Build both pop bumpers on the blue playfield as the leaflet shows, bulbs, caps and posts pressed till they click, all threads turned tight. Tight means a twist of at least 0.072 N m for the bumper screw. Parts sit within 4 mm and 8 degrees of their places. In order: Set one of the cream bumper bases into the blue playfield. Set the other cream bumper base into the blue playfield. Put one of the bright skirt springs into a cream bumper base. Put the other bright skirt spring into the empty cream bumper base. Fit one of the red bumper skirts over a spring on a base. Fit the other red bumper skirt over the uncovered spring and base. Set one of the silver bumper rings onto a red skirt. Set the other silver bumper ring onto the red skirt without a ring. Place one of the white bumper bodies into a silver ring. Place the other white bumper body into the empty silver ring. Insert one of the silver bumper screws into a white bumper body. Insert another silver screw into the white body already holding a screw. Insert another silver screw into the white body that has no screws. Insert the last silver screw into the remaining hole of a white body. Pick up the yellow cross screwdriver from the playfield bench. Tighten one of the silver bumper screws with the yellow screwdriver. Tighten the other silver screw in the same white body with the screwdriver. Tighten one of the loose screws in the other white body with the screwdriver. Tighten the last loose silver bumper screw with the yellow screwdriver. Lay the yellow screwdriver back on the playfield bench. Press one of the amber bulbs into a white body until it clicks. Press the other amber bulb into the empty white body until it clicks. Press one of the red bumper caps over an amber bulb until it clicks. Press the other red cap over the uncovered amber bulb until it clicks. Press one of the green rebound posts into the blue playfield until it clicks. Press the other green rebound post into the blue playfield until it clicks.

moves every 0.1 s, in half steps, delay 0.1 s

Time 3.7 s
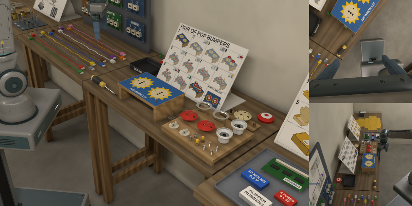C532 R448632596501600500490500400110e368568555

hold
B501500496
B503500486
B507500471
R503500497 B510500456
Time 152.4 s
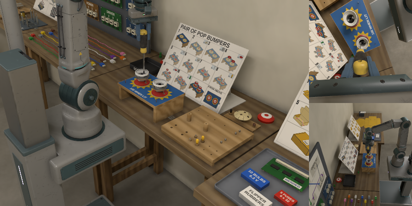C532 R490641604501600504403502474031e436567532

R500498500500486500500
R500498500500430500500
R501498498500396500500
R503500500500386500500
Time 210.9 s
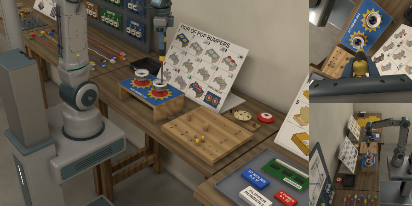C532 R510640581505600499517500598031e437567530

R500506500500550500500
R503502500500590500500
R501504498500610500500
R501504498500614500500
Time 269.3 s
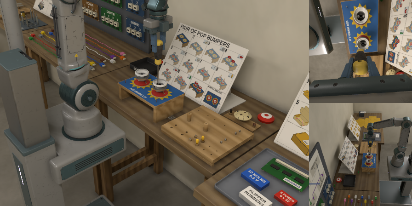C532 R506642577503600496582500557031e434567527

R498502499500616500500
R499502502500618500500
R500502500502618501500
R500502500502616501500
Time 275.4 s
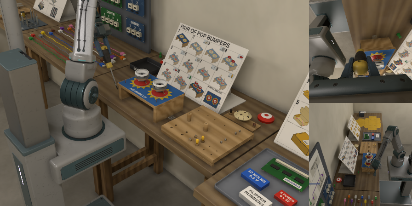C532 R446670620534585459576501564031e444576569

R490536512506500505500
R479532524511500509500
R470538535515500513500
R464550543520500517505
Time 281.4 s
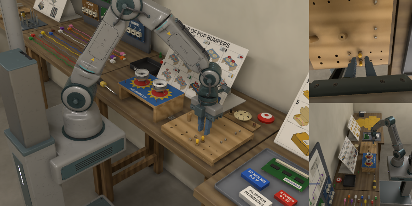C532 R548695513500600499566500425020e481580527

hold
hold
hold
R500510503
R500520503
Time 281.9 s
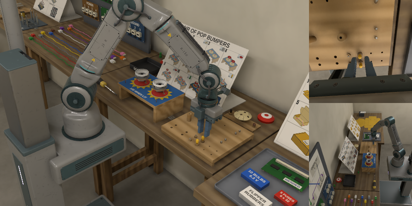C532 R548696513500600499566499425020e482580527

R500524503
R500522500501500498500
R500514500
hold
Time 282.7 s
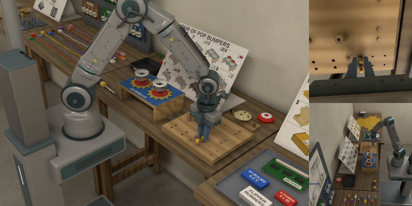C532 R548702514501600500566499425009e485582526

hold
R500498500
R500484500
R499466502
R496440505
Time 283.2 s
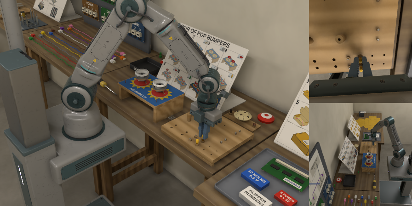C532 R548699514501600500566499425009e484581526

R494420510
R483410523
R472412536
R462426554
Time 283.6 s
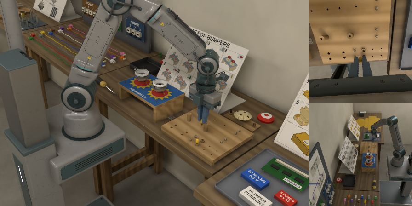C532 R546682517501600500566499425009e473576528

R455444566
R448464577
R443478583
R442490584
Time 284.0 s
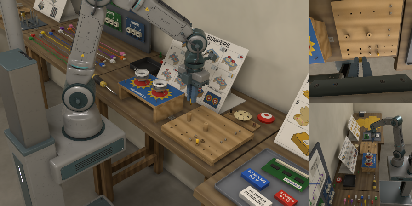C532 R537671530501600500566499425009e458570531

R440498583
R442502584
R442500584
R442500584
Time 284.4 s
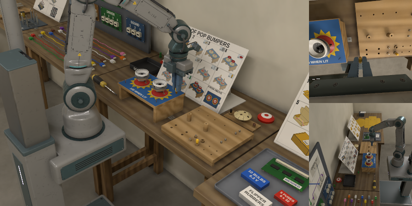C532 R523670551501600500566499425009e448568532

R442500584
R443500586
R443500586500500500500
R442500584
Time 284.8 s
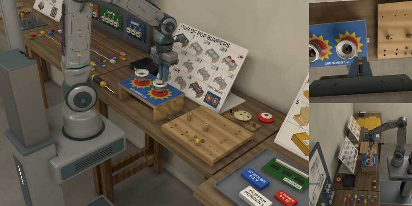C532 R510670570501600500566499425009e442568533

R442500584
R442500584
R443500583
R448500577
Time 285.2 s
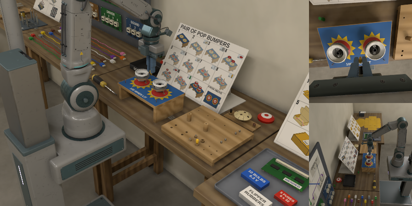C532 R497670589501600500566499425009e441568535

R457502566
R471510544
R485516521
R494512508
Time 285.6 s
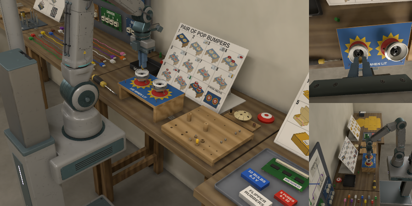C532 R489672601501600500566499425009e443568539

hold
hold
R501500498
hold
hold
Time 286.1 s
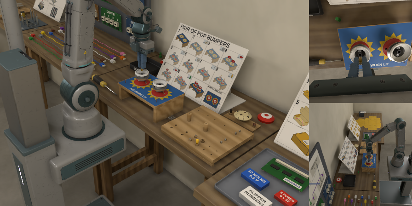C532 R488673602501600500566500425009e444568540

R500502500
R500506500
R500510500
R502512501499500502500
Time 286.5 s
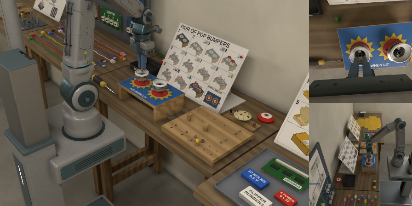C532 R488673602501600500566500425009e444568540

R500512503
R499512502
R498510499
R500510500
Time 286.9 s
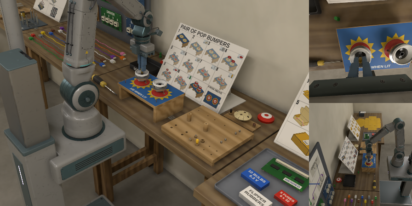C532 R488676602500600500566500425009e446569541

R502512501
R500512500
R501510498
R500500500
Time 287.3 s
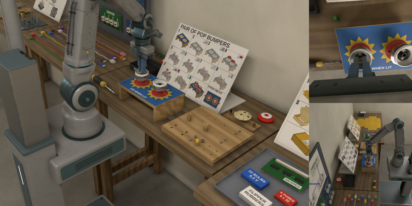C532 R488678602500600500566500425009e447569542

hold
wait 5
R501504498
R501508498
R501514498
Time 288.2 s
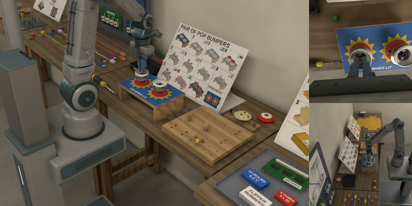C532 R488678602500600500566500425009e447569542

R501518498
R501522498
R503526500
R503528500
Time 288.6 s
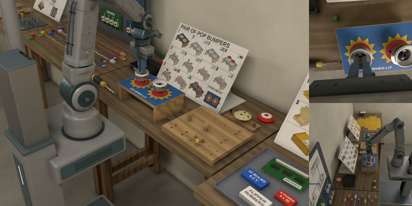C532 R488679602500600500566500425009e447569543

R502502501
R502500501
hold
hold
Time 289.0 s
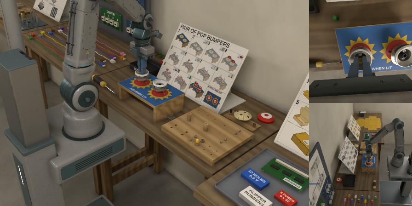C532 R488679602500600500566500425009e447569543

hold
hold
R503500500500500500510
R501500498500500500506
hold
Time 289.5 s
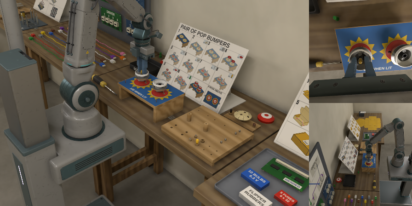C532 R488679602500600500566500425019e447569543

hold
R500498500
R500484500
R503470497
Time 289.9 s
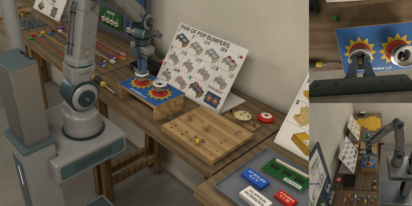C532 R488678602500600500566500425015e447569543

R511472481
R522484461
R534494437
R547498419500500500505
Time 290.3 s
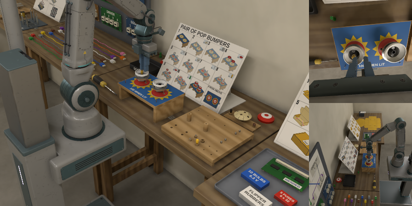C532 R492673596500600500566500425015e444568539

R551500412
R552502410
R552502410
R553500409
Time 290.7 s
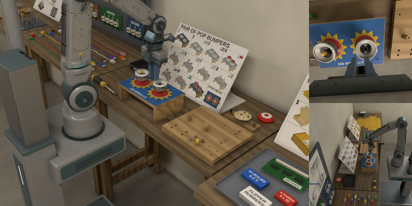C532 R503674577500600500566500425020e441568535

R553498409
R553500409
R552500410
R554500412
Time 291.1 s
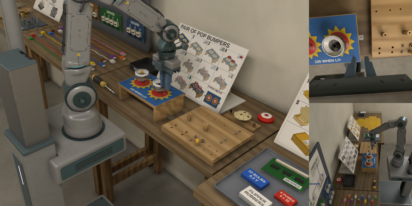C532 R515674556500600500566500425020e443568533

R555500410
R553500409
R553500409
R554502412501502498500
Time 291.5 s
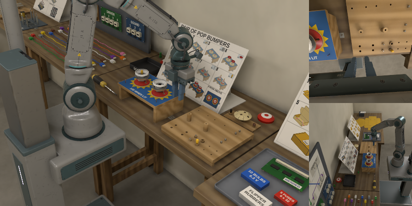C532 R525673539500600499566499425020e450569532

R554508412
R551518412
R545536425
R537556440
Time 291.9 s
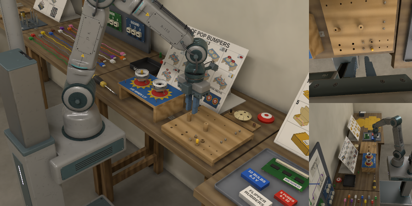C532 R538676517500600500565500424020e461571530

R525570458
R515574473
R507562488
R503546497
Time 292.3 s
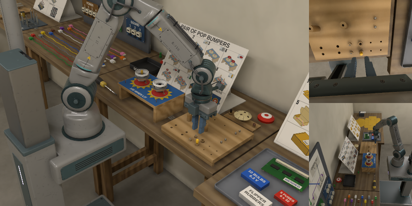C532 R542691509500600500565500424020e475576527

R500524500
hold
hold
hold
hold
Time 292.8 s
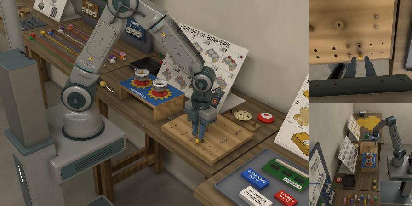C532 R543696509501600500565499424020e479578527

R500512500
R500524500
R500528500
R500524500
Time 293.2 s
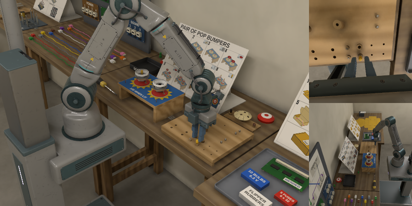C532 R543699509500600500565499424020e480579527

R498514499
hold
hold
R500498500500500500480
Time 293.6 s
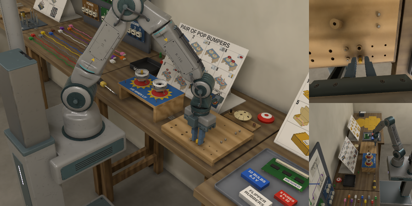C532 R543702508501600500565499424020e482580526

hold
R500500500
hold
R500498500
R500484500
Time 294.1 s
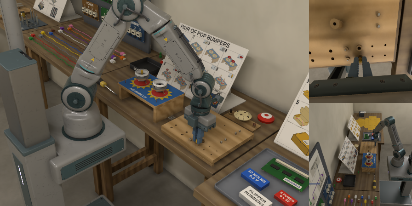C532 R543702508501600500565499424009e482580526

R499464502
R496434507
R493412515
R484406531
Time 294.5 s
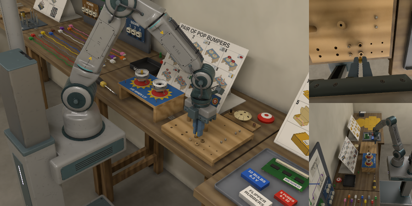C532 R542691510501600500565499424009e477577527

R476412547
R466428565
R459448580
R455470590
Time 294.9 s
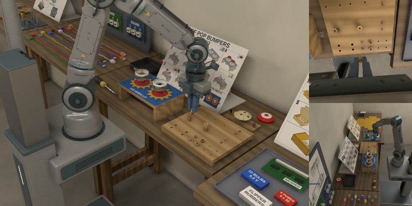C532 R536673521501600499565499424009e461571530

R453486596
R452496598
R452498598
R452500598
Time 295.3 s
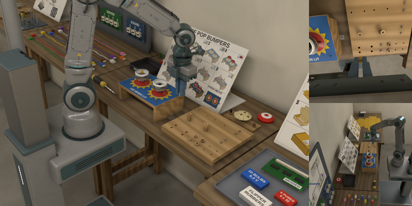C532 R526670542501600499565499424009e450569532

R453500596
R453500596
R453500596
R454500589
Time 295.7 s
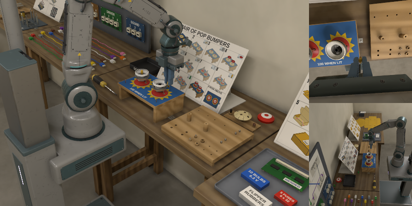C532 R515670564501600500565499424009e444568533

R461502577
R475510552
R487518528
hold
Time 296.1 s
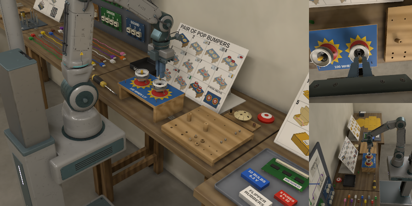C532 R508672578501600500565500424009e444568536

R499504502
hold
hold
hold
R503504500
